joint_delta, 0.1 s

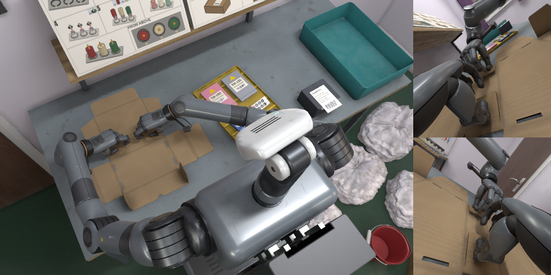R joints 36 17 -48 74 88 -38 -55, 553 122 21, 5 44 -89, 21 87 44, 15, tips 17 24 108, 26 67 109, 6 44 75, -13 40 67. L joints 24 35 -14 67 101 -78 -85, 560 219 18, 3 -42 -91, -15 89 -42, 14, tips 17 -25 108, 26 -67 109, 6 -44 75, -13 -40 66. Torso joints 657. Base. Camera -56 227 1189, 37 -24 -90, -50 -87 3

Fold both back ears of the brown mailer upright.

R503491504479512497481501t500500499i500500500m500500500r500500500 L510490500468505493481501t500501501i500500500m500500499r500500499 T499 B500500500
